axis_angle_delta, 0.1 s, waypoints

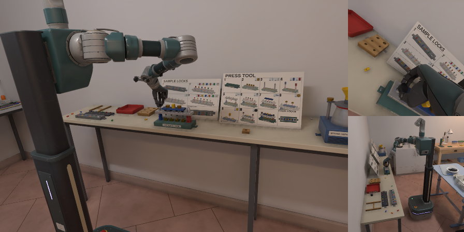R 541 -124 128, 1 0 -100, 100 -1 1, 18, tips 16 28 124, 24 62 126, 6 60 125, -10 43 56, -22 42 51. Base. Camera -548 -750 457, 85 42 -31, 42 -91 -8

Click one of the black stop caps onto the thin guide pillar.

position: -0.1 0.0 0.0; rotation: -0.05 0.76 -0.65 0.7; gripper: 0.4; thumb: 0.4 3.3 -1.3; index: -0.3 -1.9 -0.7; middle: -0.1 -1.3 -0.6; ring: 0.0 0.0 0.1; little: 0.0 0.0 0.0
base: 0.0 0.0 0.1
